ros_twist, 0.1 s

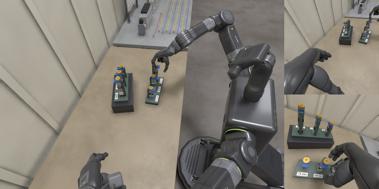R 496 -126 220, 3 20 -98, 99 -14 0, 47, tips 15 15 124, 24 78 125, 7 78 125, -10 40 66, -21 39 59. L 436 484 335, -22 -37 -90, -87 50 0, 96, tips 15 12 123, 21 -106 124, 4 -106 125, -13 -107 122, -28 -104 102. Base. Camera 258 557 871, 31 -56 -77, -91 -40 -8

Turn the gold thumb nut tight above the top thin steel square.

right_twist: {linear: {x: -0.056, y: -0.141, z: 0.115}, angular: {x: 0.31, y: -0.04, z: 0.00}}
right_gripper: {position: 0.047}
right_thumb: {thumb_x: 0.000, thumb_y: 0.000, thumb_z: 0.000}
right_index: {index_x: 0.000, index_y: 0.000, index_z: 0.000}
right_middle: {middle_x: 0.000, middle_y: 0.000, middle_z: 0.000}
right_ring: {ring_x: 0.000, ring_y: 0.000, ring_z: 0.000}
right_little: {little_x: 0.000, little_y: 0.000, little_z: 0.000}
left_twist: {linear: {x: 0.000, y: 0.000, z: 0.000}, angular: {x: 0.00, y: 0.00, z: 0.00}}
left_gripper: {position: 0.096}
left_thumb: {thumb_x: 0.000, thumb_y: 0.000, thumb_z: 0.000}
left_index: {index_x: 0.000, index_y: 0.000, index_z: 0.000}
left_middle: {middle_x: 0.000, middle_y: 0.000, middle_z: 0.000}
left_ring: {ring_x: 0.000, ring_y: 0.000, ring_z: 0.000}
left_little: {little_x: 0.000, little_y: 0.000, little_z: 0.000}
cmd_vel: {linear: {x: 0.000, y: 0.000}, angular: {z: 0.00}}
